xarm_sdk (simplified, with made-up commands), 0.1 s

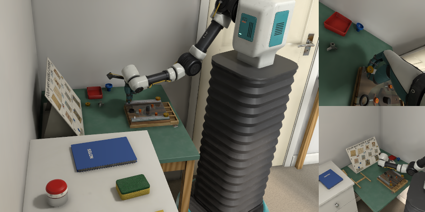R 407 -415 61, 0 0 -100, -63 -78 0, 18, tips 14 30 124, 24 63 125, 6 63 125, -10 43 56, -22 42 51. Base. Camera 1337 1000 978, -55 -68 -49, -80 60 6
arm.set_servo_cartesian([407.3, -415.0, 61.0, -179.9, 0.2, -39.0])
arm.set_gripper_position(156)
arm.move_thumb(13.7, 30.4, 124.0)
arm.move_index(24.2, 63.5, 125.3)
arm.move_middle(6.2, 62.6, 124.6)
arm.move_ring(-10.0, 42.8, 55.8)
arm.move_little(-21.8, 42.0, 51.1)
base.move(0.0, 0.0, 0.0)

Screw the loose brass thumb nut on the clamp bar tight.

arm.set_servo_cartesian([408.5, -415.3, 62.2, -180.1, 0.4, -39.2])
arm.set_gripper_position(20)
arm.move_thumb(19.7, 45.4, 119.0)
arm.move_index(22.2, 53.5, 122.3)
arm.move_middle(6.0, 57.0, 122.3)
arm.move_ring(-10.2, 43.0, 55.4)
arm.move_little(-21.4, 42.0, 51.1)
